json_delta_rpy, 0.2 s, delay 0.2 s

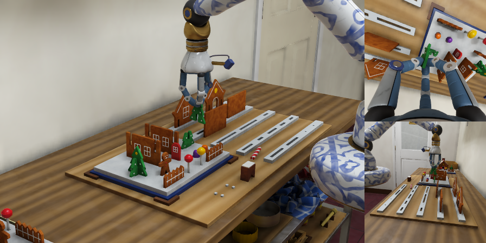R 544 -115 945, -2 -2 -100, 57 82 -3, 3, tips 0 -13 146, 6 5 145, -7 5 145. Camera 314 1274 1397, 18 -92 -34, -98 -20 1

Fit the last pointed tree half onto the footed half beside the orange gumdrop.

{"arm": {"position": {"x": 5.4, "y": 6.1, "z": -5.3}, "rotation": {"roll": 0.3, "pitch": 0.0, "yaw": 2.6}, "grip": 0.00}}
